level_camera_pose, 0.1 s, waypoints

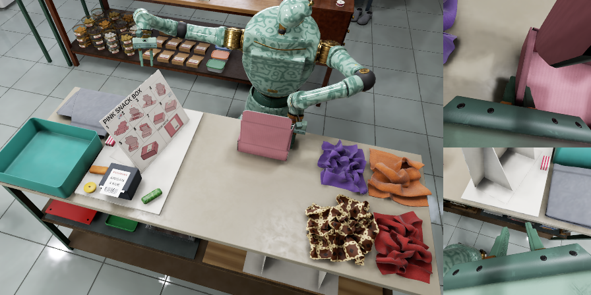R -368 958 1279, 4 79 -62, -98 -9 -18, 35. L 298 1105 885, -10 91 -41, -96 2 27, 9. Base. Camera 1927, 0 78 62, 100 0 0
R408740570504579438402491482035 L574776471490591459404502527009 B500500500

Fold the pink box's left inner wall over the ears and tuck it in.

R408740570504579439402491482035 L575776471490591459404502527007 B500501500
